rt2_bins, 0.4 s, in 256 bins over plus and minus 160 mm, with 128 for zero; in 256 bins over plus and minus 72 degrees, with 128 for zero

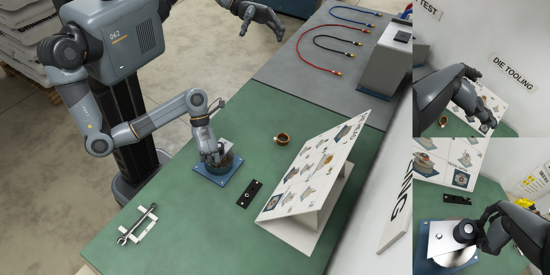R 478 -44 92, 1 1 -100, 81 -59 0, 0, tips 16 35 107, 25 59 108, 6 43 69, -13 40 61. L 467 229 445, 61 -75 -27, -78 -62 -3, 96, tips 17 13 122, 29 -106 123, 6 -107 125, -18 -107 121. Base. Camera 871 -519 918, -43 49 -76, 78 63 -3

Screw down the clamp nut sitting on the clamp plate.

0 130 128 128 127 128 180 246 127 124 129 128 131 129 128 128 128 128 128 129 128 128 128 128 128 128 0 128 128 128 128 128 128 128 128 128 128 128 128 128 128 128
